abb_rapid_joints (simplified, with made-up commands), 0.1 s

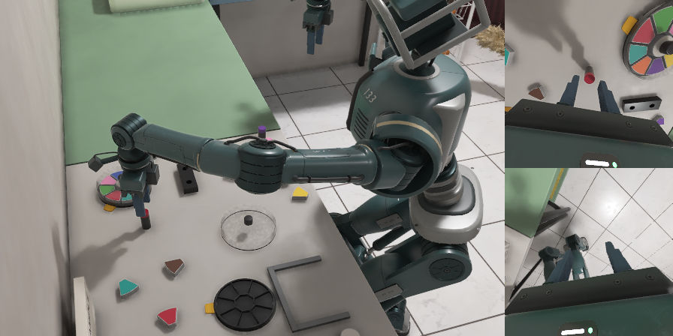R joints 139 83 -110 124 -68 111 -125, 305 -358 173, -1 0 -100, -20 -98 0, 60. L joints 109 37 -119 60 -68 83 -153, 589 323 74, 1 -1 -100, 16 -99 1, 36. Torso joints 255. Base. Camera 128 1138 938, 18 -74 -64, -97 -24 0
T_ROB_R: MoveAbsJ [139.3,83.2,-110.1,123.6,-68.3,111.1,-125.0], v10, fine, tool0;
T_ROB_R: g_MoveTo 60.3;
T_ROB_L: MoveAbsJ [109.5,36.8,-118.9,60.3,-67.8,83.1,-152.6], v10, fine, tool0;
T_ROB_L: g_MoveTo 35.6;
Set_torso [255.3];
Set_base [0.0,0.0,0.0];

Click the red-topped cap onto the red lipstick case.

T_ROB_L: MoveAbsJ [107.8,36.7,-118.9,60.3,-68.3,81.5,-152.4], v100, fine, tool0;
Set_base [-0.1,0.0,0.0];
